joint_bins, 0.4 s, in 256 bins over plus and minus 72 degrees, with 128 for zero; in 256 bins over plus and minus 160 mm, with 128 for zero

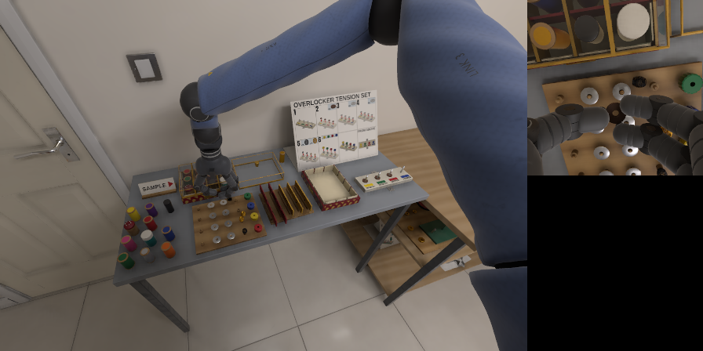R joints 110 -1 -116 101 -60 15 -88, 645 203 76, 0 1 -100, 16 -99 -2, 6, tips 0 -18 159, 15 14 161, -15 9 159. Torso joints 659. Base. Head 4 43. Camera 140 4 659, 72 5 -69, 7 -100 0

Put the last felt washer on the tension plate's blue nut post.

127 144 126 135 125 124 143 0 128 128 128 128 128 128 128 128 128 128 128 128 128 128 128
